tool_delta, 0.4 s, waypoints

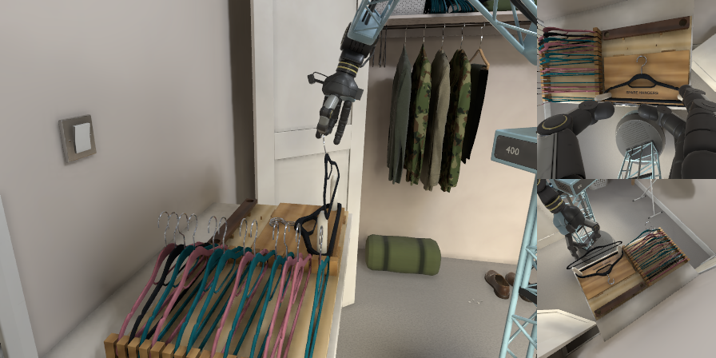R 159 207 1113, -35 93 -15, 30 26 92, 36, tips 0 -31 158, 30 95 177, 0 28 160, -30 95 176. Base. Camera 541, 0 30 96, 100 1 0

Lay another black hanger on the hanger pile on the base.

R578511593487472515485t500506498i500500500m500490496r500500500 B500500500
